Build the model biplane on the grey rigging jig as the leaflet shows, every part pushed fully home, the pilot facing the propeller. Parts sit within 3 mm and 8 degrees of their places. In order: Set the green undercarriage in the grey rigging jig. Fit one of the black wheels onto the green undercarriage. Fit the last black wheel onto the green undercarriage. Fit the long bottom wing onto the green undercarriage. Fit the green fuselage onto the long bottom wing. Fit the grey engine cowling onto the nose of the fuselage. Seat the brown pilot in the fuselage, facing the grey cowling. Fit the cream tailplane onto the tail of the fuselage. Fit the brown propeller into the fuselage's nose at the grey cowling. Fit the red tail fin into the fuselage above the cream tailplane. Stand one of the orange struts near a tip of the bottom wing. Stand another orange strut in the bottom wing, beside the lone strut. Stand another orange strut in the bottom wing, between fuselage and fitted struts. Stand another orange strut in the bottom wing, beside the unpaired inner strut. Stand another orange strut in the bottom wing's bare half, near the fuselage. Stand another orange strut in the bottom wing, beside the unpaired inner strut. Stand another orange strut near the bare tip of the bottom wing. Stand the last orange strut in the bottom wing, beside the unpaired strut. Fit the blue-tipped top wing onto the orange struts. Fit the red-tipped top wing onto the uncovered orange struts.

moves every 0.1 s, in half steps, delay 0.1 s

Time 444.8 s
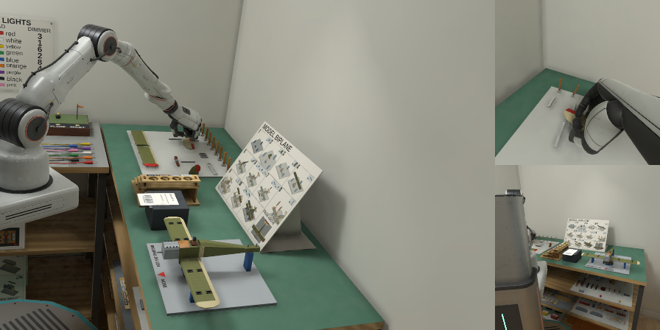C522 R463691769496593537597494525002t525549655i526584656m509562605r486557594l470556584e395582653

R511494492472506491500t499487501i498513500
R511496492469506491500t499492501
R510498490467506493500t499497500
R508498492475504494500t500499499
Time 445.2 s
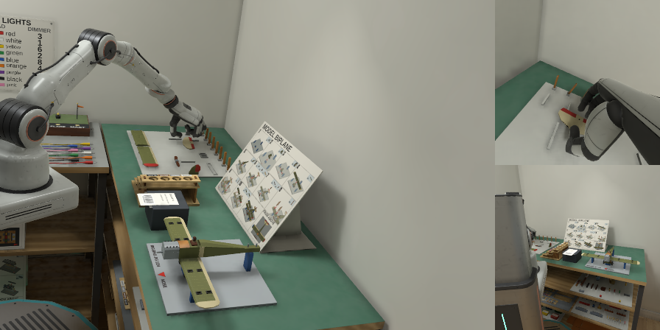C522 R465691767502599517597494523025t523534656i524599656m509562605r486557594l470556584e394588658

R506498494483502494500
R504498496490502496500
hold
hold
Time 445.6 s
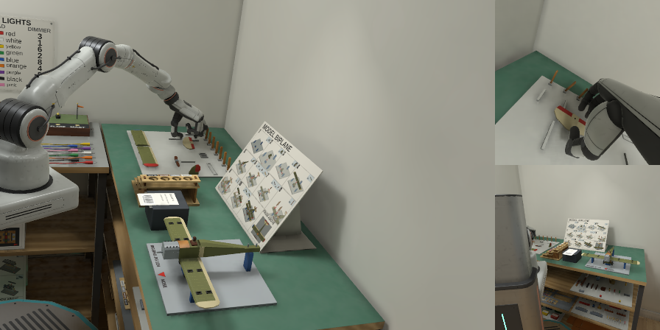C522 R466691766505600505598494521026t523533655i523599656m509562605r486557594l470556584e394592661

R500496497
hold
hold
R499504496499500496500
R499510496497500492500
